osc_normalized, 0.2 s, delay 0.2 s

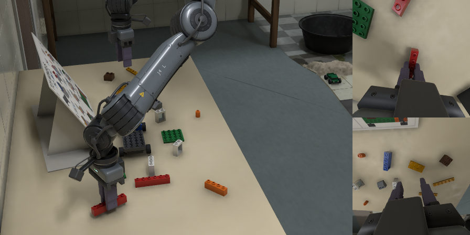R 170 -141 128, 0 0 -100, 0 -100 0, 45. L 461 443 28, 0 0 -100, -16 99 0, 14. Base. Camera 806 1546 925, -38 -78 -50, -89 45 -3

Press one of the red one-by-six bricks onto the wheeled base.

[0.000, 0.000, 0.000, 0.000, 0.000, 0.000, 0.05, -0.076, -0.095, 0.113, 0.001, 0.001, 0.108, 0.99, 0.000, 0.000, 0.000]
